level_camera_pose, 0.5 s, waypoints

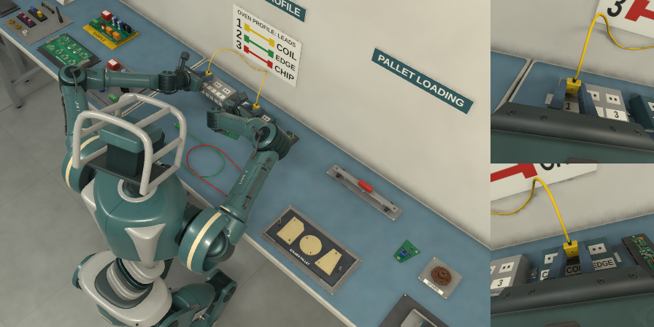R 60 1257 1188, 61 46 64, 73 0 -69, 23. L -115 1255 1353, 61 46 65, 73 0 -68, 23. Base. Camera 2168, 2 80 60, 100 -2 0
R515814547561546564573500431023 L471814588561546565573500432023 B500500500

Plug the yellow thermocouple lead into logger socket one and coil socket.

R515815547561546565573500432037 L471814588561546565573500432037
